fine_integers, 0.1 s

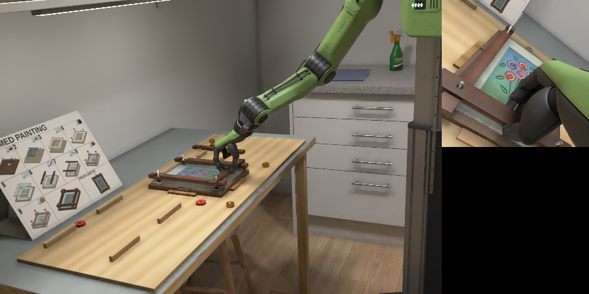R 403 -518 66, 1 1 -100, 31 -95 -1, 19, tips 15 28 125, 24 62 125, 7 62 125, -11 44 55. Base. Camera 1517 632 648, -66 -69 -30, -71 70 -7
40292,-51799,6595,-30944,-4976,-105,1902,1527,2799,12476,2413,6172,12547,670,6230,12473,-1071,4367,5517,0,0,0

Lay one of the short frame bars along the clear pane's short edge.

40292,-51825,5960,-30948,-4857,-54,390,1690,4471,11990,2302,5385,12261,623,5582,12195,-1075,4374,5519,-8,0,1
